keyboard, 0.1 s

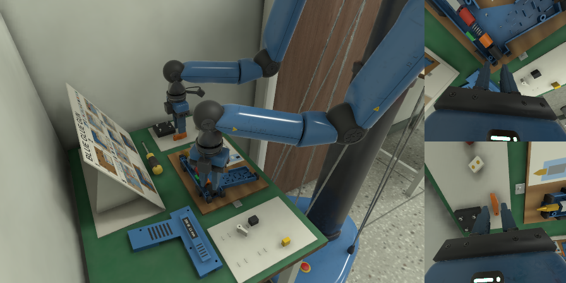R -128 596 839, 0 100 0, 48 0 -88, 27. L -12 569 530, 0 100 0, 93 0 -37, 25. Base. Camera 1432, -1 62 78, 100 1 0

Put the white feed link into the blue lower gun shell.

L> d10 s13 q9
